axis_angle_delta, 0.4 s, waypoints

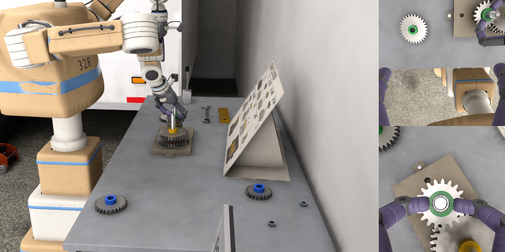R 379 39 82, 28 46 -84, 83 -55 -2, 23, tips 0 -21 130, 0 19 130. L 314 148 254, 0 0 -100, 0 -100 0, 126, tips 0 75 146, 0 -74 147. Base. Camera 497 -1280 562, -5 93 -36, 100 6 1

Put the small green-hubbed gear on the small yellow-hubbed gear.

right position: 0.0 0.0 -0.1; rotation: -0.63 0.75 0.22 0.1; gripper: 2.1; thumb: 0.0 -0.1 0.0
left position: 0.4 1.2 -2.5; rotation: 0.07 -0.41 0.91 6.2; gripper: 10.7; thumb: 0.0 -1.3 0.0; index: 0.0 1.3 0.0
base: 0.0 0.0 0.0
